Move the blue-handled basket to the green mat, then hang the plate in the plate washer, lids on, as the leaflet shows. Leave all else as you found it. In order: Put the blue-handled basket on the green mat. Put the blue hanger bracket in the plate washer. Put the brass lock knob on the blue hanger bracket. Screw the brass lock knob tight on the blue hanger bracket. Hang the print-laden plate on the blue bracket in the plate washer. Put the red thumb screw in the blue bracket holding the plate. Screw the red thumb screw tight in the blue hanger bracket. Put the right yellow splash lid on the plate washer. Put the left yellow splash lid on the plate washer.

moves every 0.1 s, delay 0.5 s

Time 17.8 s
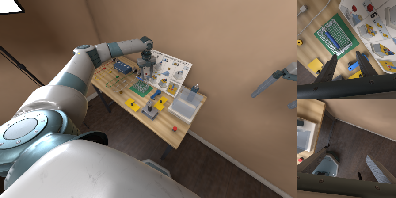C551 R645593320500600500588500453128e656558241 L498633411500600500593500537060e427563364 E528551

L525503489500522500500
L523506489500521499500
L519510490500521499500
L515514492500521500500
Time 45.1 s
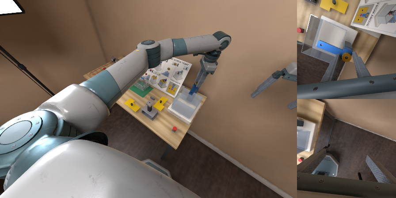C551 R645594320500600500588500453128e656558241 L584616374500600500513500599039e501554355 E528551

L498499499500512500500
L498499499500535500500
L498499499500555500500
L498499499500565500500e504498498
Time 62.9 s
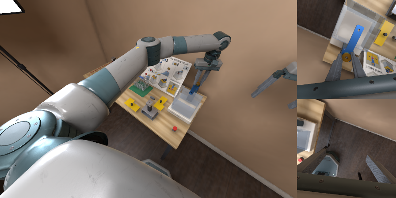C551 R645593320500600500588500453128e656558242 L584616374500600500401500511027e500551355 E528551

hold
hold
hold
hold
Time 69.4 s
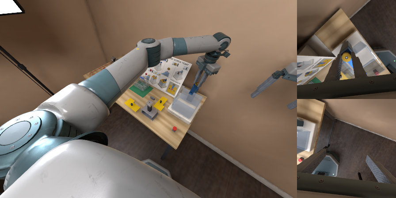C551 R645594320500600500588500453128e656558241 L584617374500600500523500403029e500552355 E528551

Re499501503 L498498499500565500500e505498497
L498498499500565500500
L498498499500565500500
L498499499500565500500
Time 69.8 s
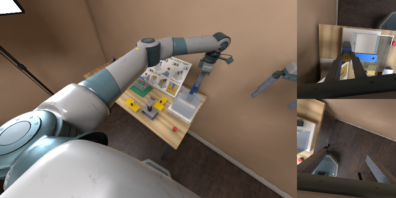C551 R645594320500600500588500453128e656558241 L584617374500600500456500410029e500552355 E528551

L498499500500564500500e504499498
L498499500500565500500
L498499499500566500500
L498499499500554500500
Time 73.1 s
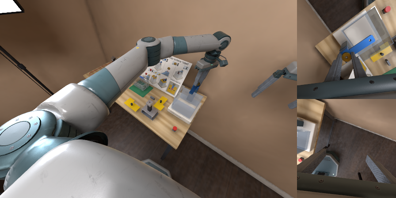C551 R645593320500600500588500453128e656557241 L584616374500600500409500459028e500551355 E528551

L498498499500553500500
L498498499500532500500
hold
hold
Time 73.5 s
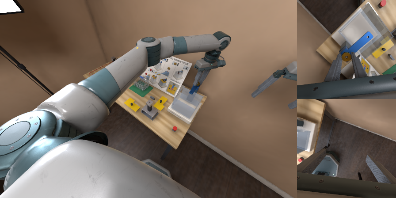C551 R645593320500600500588500453128e656557241 L584616374500600500402500480030e500551355 E528551

hold
hold
L498499499500501500515
L498499499500501500511
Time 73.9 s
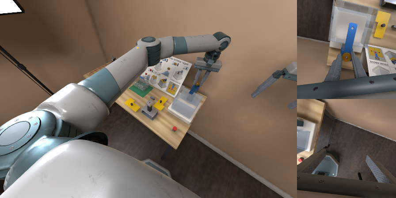C551 R645593320500600500588500453128e655557241 L584617374500600500406500534029e500551355 E528551

hold
hold
L498496499
L498491499
L497481499500501500517
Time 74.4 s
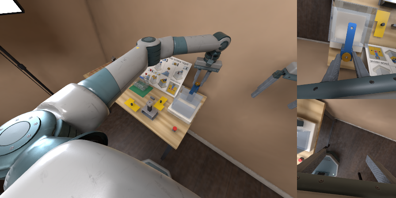C551 R645593320500600500588500453128e656557241 L584617374500600500406500535042e500551355 E528551

L495470498
L484471495500503500500
L465483489500505499500
L447499485500506500500e448501523
L439508483500506500500
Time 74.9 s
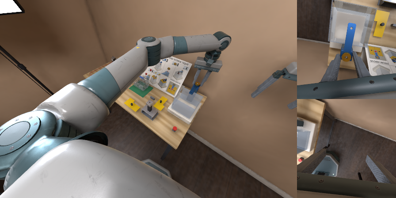C551 R645593320500600500588500453128e656557241 L584616374500600500407500536039e500551355 E528551

L437512482499506500500
L438513481499506500500
L438514480499506501500
L439513480499506501500
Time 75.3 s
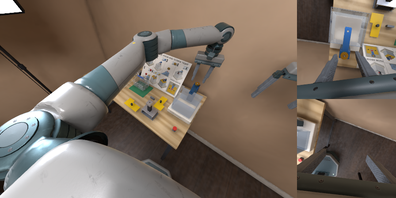C551 R645593320500600500588500453128e655557241 L579607372500600500408500539056e495547358 E528551

L438513481498506501500
L438513482498506501500
L438513482499506501500e445508500
L438514481499506501500e444507498
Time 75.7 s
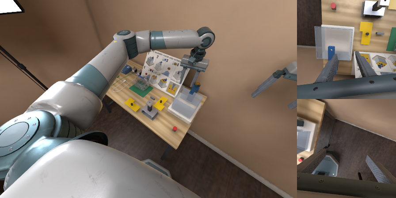C551 R645593320500600500588500453128e656557241 L561610367501600501411500545056e473549365 E528551

L439514481499506500500e443506494
L439514481499507500500
L444513483499506501500
L452518484499505501500
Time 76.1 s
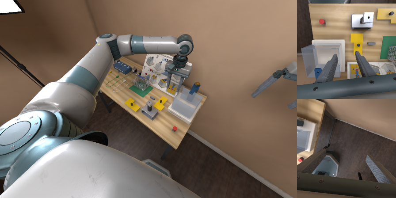C551 R645593320500600500588500453128e656557241 L537615360500600501415500552056e452553368 E528551

L467518489
L482517494
L494512498
L499507499
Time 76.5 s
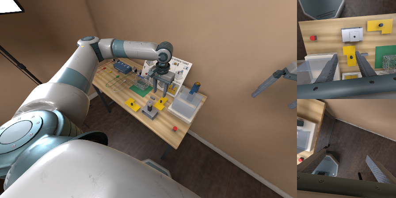C551 R645593320500600500588500453128e656557241 L519619354501600500419500558056e431554366 E528551

hold
hold
hold
hold
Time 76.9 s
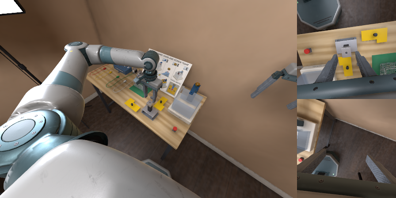C551 R645594320500600500588500453128e656558241 L503627350500600500422500562056e419559363 E528551

hold
L500499499
L501499499
hold
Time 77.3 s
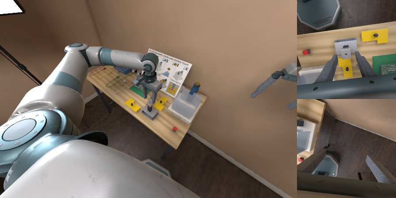C551 R645594320500600500588500453128e656558241 L503629350500600500422500562056e419560363 E528551

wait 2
L499504499500501500500
L499511499
L500520499
L500526499
L500525499
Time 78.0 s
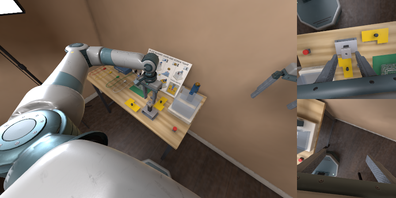C551 R645594320500600500588500453128e656558241 L503629350500600500422500562056e419560363 E528551

L500519499501501500500
L500510499
L499504499
hold
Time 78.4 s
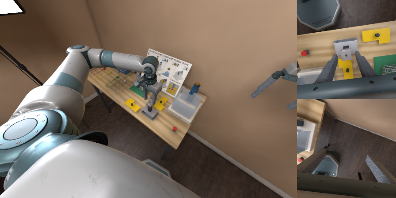C551 R645594320500600500588500453128e656558241 L503634350500600499422500563056e419562363 E528551

L499499499500500499460
L499499499500500499460
L500499499500500500460
L500500499500500500490
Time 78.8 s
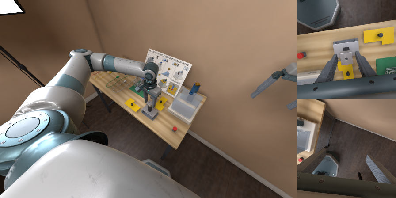C551 R645594320500600500588500453128e656558241 L503640349499600500423500564056e420566362 E528551

L500499499500500500490
L499500499500500500490
hold
hold
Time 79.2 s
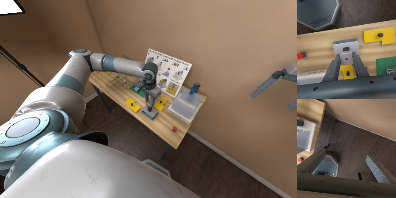C551 R645594320500600500588500453128e656558241 L503640349500600500423500564036e419566362 E528551

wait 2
L499494500
L499486500
L500471500
L500457499
L501443499
L502436499e505464504
L513436498
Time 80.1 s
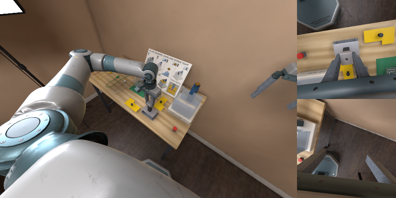C551 R645594320500600500588500453128e656558241 L503640349500600500423500564036e419566362 E528551

L526442497
L542451497
L553461497
L560471496
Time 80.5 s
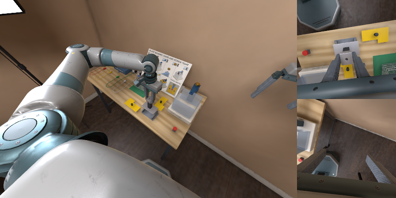C551 R645594320500600500588500453128e656558241 L503627349500600500423500564036e419560363 E528551

L563477496e565484504
L564480495e566484500
L564481495
L564482496
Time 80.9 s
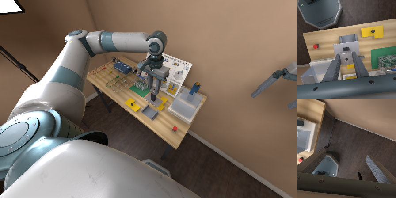C551 R645593320500600500588500453128e656557241 L511606349500600500423500564036e429547365 E528551

L562484496
L555491497
L544500497
L527509499
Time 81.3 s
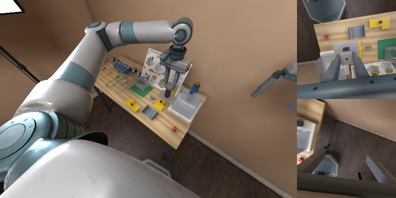C551 R645593320500600500588500453128e656557241 L530598348499600499423500564036e451541367 E528551

L511513500
L501510500
hold
hold
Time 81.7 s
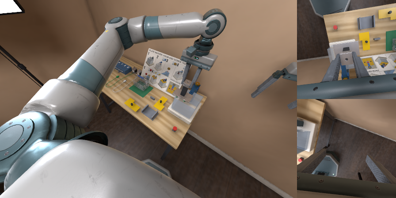C551 R645593320500600500588500453128e656557241 L553592347499600499423500564036e473537364 E528551

hold
L499502499
L499507500
L500513502e502506500
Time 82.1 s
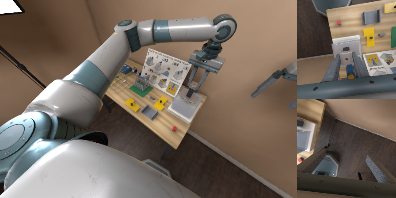C551 R645593320500600500588500453128e655557241 L562595346499600500423500564036e479540363 E528551

L501517505
L503519507
L504521507
L504524504
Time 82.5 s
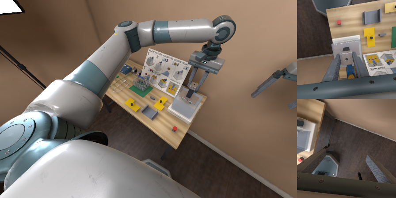C551 R645593320500600500588500453128e656557241 L562597346500600500423500564036e480540363 E528551

L501528502
L499530500
L498530500
L498523500
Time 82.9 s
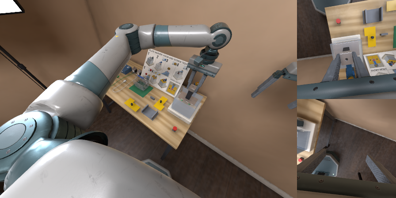C551 R645593320500600500588500453128e656557241 L563602348500600500423500564036e480543363 E528551

L498516499
L499508499
hold
hold
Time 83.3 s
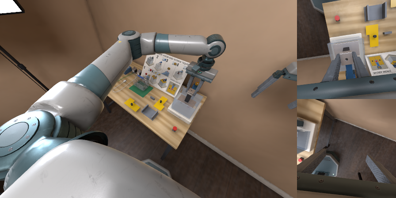C551 R645593320500600500588500453128e656557241 L564612349500600500423500564036e481549363 E528551

hold
hold
hold
L498498500
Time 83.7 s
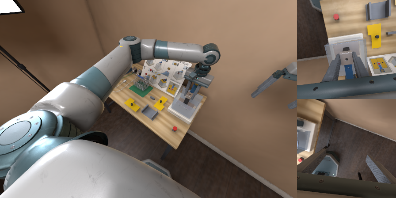C551 R645593320500600500588500453128e656557241 L564620349500600500423500564036e480553363 E528551

L497498500
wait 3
L500498501
L502498502
L504498504
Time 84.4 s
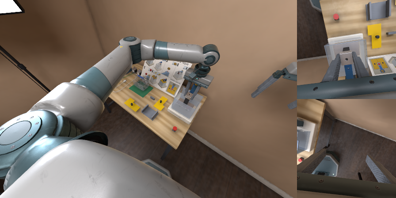C551 R645593320500600500588500453128e656557241 L564620349500600500423500564036e480554363 E528551

L504498506
L505498508
L508498512
L511497515
L510496513
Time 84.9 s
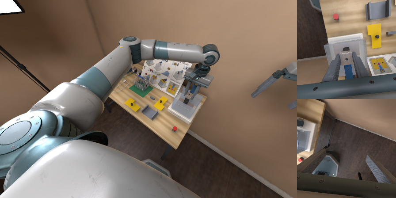C551 R645593320500600500588500453128e656557241 L565620350500600500423500564036e481554363 E528551

L508496510e509497497
L506496508e509498497
L503495505e506496498
hold
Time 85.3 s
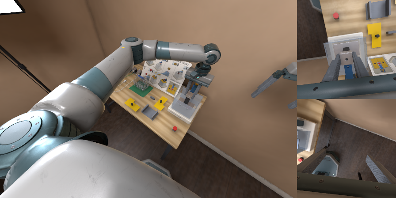C551 R645593320500600500588500453128e656557242 L567620352499600499423500563036e483554363 E528551

hold
hold
hold
L499497501500500500516
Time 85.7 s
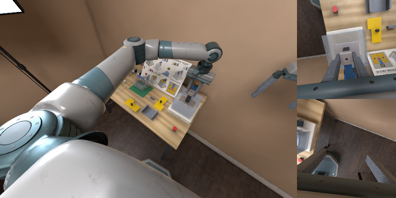C551 R645594319500600500588500453128e656557241 L570621356500600500423500564036e485554361 E528551

L499496500
L498492499
L498488499500500500492
L498475499500498500500
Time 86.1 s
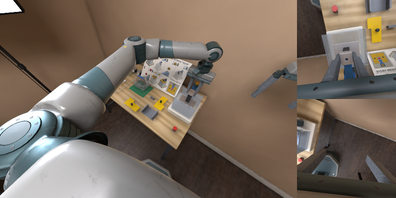C551 R645593320500600500588500453128e656557241 L570620357499600499423500564036e485553362 E528551

L498467498500496500500
L494471492500490500500
L489485484500484500500
L483503476500479500500
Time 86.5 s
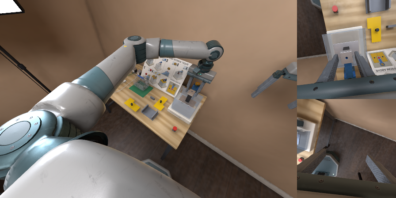C551 R645593320500600500588500453128e656557241 L570619357499600499423500564052e485552362 E528551

L480516470500478500500e489509504
L478523466500478500500e489513504
L478525465500478500500e490514503
L478525465500478500500
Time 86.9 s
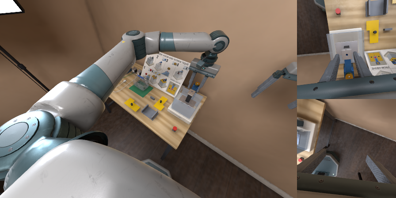C551 R645593320500600500588500453128e656557241 L570610356500600499420500560044e485547362 E528551

L478525464500478500500
L478525465500478500500
L477525465499478500500
L478525466499478500500
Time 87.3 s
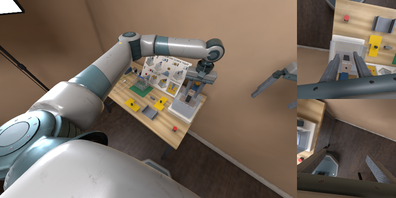C551 R645593320500600500588500453128e656557241 L563615345500600500406500534044e481549363 E528551

L478525465499479500500
L479526466500479500500
L480527468500478500500
L483530474499478500500
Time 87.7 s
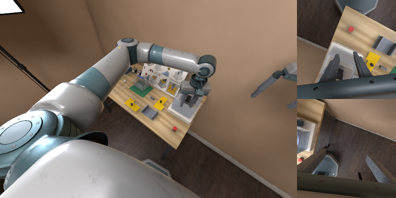C551 R645594320500600500588500453128e656557241 L557623334500600501401500510044e477555364 E528551

L487534481499479500500
L492536490499482500500e497525496
L496534496500487500500e498522496
L498528499500492500500
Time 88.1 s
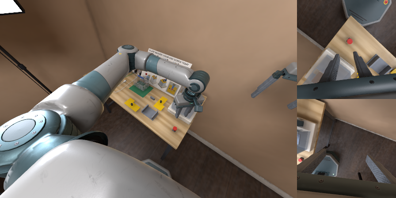C551 R645594320500600500588500453128e656557241 L550633322500600500401500484044e476563364 E528551

L499520499
L499510499
hold
hold
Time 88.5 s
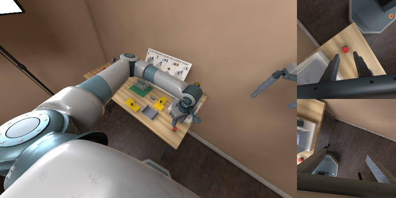C551 R645593320500600500588500453128e656557241 L545646315500600500410500457044e475572363 E528551

hold
L499505500
L499511500
L500520500
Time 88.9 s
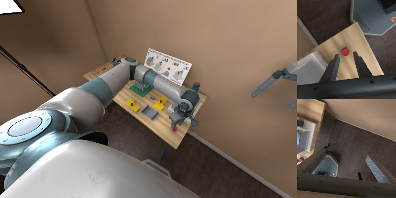C551 R645593320500600500588500453128e656557241 L545653315500600500412500453044e475577362 E528551

L500525500
L500524500
L500518500
L500510500
hold
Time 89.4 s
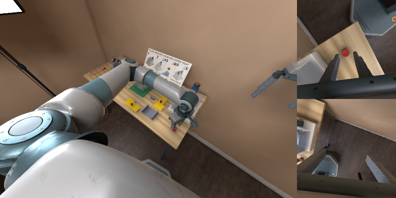C551 R645593320500600500588500453128e656557241 L545655315500600500412500453044e474578361 E528551

hold
L499499500500500500460
L498499500500500500460
L499499500500500500460
